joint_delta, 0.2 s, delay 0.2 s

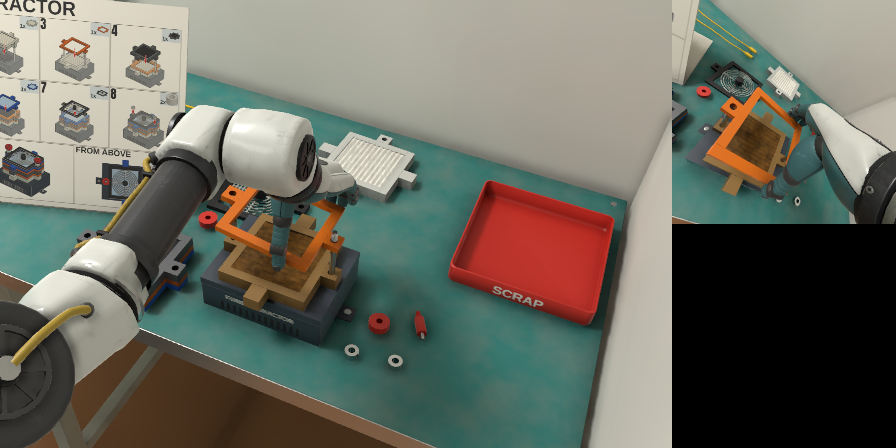R joints -2 50 97 45 -56 7, 449 -480 132, 0 0 -100, 100 0 0, 96, tips 14 -16 120, 21 114 120, 4 113 123, -12 113 118, -28 104 102. Torso joints 451. Base. Camera -125 -735 733, 68 25 -69, 39 -92 6

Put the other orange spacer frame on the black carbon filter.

R460563617493466617500t501523504i500484505m500487503r500495502 B500500500
